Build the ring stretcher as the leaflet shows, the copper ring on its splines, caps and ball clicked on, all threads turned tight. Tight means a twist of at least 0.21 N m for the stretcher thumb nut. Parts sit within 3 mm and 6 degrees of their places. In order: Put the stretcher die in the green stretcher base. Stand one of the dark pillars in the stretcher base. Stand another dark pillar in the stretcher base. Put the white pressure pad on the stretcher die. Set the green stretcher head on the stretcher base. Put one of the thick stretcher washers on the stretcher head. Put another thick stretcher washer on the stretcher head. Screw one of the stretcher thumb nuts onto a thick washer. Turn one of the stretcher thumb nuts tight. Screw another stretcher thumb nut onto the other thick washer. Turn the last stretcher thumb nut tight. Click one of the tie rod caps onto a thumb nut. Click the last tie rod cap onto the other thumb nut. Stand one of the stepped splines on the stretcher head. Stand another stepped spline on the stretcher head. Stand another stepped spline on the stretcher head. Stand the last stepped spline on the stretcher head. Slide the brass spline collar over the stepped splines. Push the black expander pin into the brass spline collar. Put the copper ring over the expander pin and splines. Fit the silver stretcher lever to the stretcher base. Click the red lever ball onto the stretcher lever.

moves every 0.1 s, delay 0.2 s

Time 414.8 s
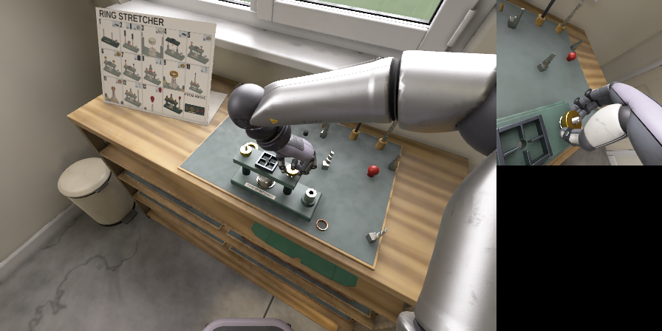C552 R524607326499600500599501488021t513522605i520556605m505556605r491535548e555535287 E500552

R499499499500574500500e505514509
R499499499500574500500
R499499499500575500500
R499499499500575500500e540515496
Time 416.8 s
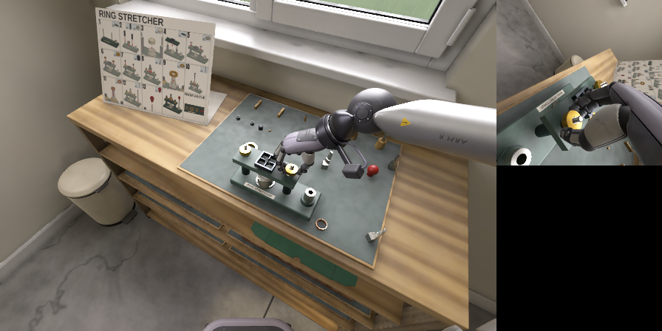C552 R523607326500600500406500535021t512522604i520556605m505556605r491536547e591545265 E500552

R499500500500498500500t500499500i500501500m500501500
R499500500500494499500t500498500i500502500m499502500
R499500500500475499500t500497500i500503500m500503500
R499500500500454499500t500497500i500504500m500504500
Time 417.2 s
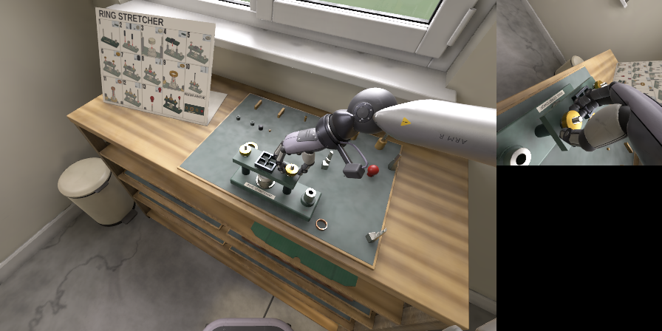C552 R523607326500600500406500534024t512521605i520557605m505557605r491536547e592545265 E500552

R499500500499437500500m500502500r500500501
R499499500499429501500m500501500r500499504
R498499499499425501500
R498499499499424501500r500499505
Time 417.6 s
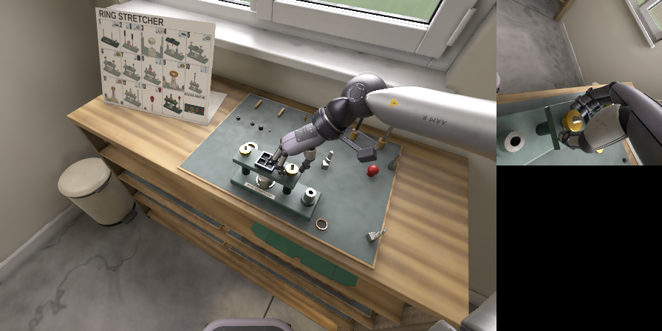C552 R524607326502600500401502487030t512518605i520561605m505561605r491536548e590549272 E500552

R498499499499424501500r500499504
R498499499499425501500r500499504
R498499499499425500500
R499499499499425500500
